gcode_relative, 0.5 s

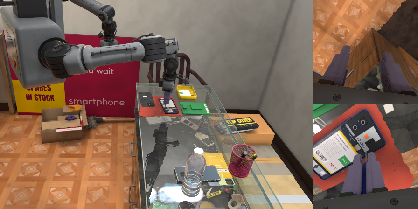R 551 -260 1019, 0 0 -100, -69 -73 0, 9. L 475 252 1061, 0 -1 -100, 100 0 0, 50. Base. Camera -258 -1244 1723, 52 69 -50, 82 -56 9

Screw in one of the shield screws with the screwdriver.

T1 G91 G1 X-1.5 Y-0.1 Z0.0 A0.1 B0.2 C-64.5 S0.0
